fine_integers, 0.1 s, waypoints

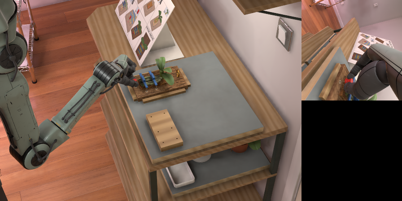R 560 121 85, 58 -15 -80, 35 94 7, 1, tips 20 40 149, 22 68 150, 8 53 79, -13 50 69. Base. Camera -204 -1039 1372, 41 57 -71, 79 -62 -4
56001,12093,8464,4702,24586,-559,119,1977,4046,14863,2185,6816,15019,780,5333,7853,-1348,5031,6940,0,0,0

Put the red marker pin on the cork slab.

56012,12068,8471,4668,24632,-435,0,2137,4491,14759,2261,6379,14909,780,5334,8004,-1348,5032,7194,-8,1,2
